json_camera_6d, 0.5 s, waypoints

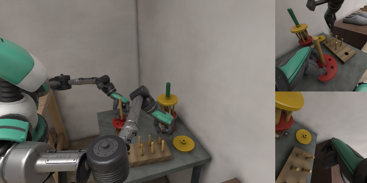R 119 190 772, 4 95 31, 100 -2 -6, 10, tips 15 29 124, 15 64 126, 6 44 75, -10 40 66, -22 39 60. L -83 136 926, 2 100 6, -99 1 10, 16, tips 15 -27 124, 15 -70 126, 6 -45 63, -10 -43 56, -22 -41 51. Base. Camera 687, -4 -88 -48
{"right": {"position": [0.119, 0.190, 0.772], "rotation": [0.047, -0.307, 0.951, 0.998, -0.020, -0.056], "gripper": 0.010, "thumb": [0.015, 0.029, 0.124], "index": [0.015, 0.064, 0.126], "middle": [0.006, 0.044, 0.075], "ring": [-0.010, 0.040, 0.066], "little": [-0.022, 0.039, 0.060]}, "left": {"position": [-0.083, 0.136, 0.926], "rotation": [-0.098, 0.060, -0.993, -0.995, 0.013, 0.099], "gripper": 0.016, "thumb": [0.015, -0.027, 0.124], "index": [0.015, -0.070, 0.126], "middle": [0.006, -0.045, 0.063], "ring": [-0.010, -0.043, 0.056], "little": [-0.022, -0.041, 0.051]}, "base": [0.000, 0.000, 0.000]}

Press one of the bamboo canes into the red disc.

{"right": {"position": [0.113, 0.205, 0.779], "rotation": [0.051, -0.155, 0.987, 0.998, -0.021, -0.055], "gripper": 0.010, "thumb": [0.015, 0.029, 0.124], "index": [0.015, 0.064, 0.126], "middle": [0.006, 0.044, 0.075], "ring": [-0.011, 0.040, 0.066], "little": [-0.021, 0.039, 0.060]}, "left": {"position": [-0.077, 0.051, 0.960], "rotation": [-0.094, 0.158, -0.983, -0.995, 0.006, 0.097], "gripper": 0.004, "thumb": [0.016, -0.035, 0.123], "index": [0.016, -0.058, 0.124], "middle": [0.007, -0.043, 0.074], "ring": [-0.010, -0.040, 0.066], "little": [-0.021, -0.040, 0.059]}, "base": [0.000, 0.000, 0.000]}
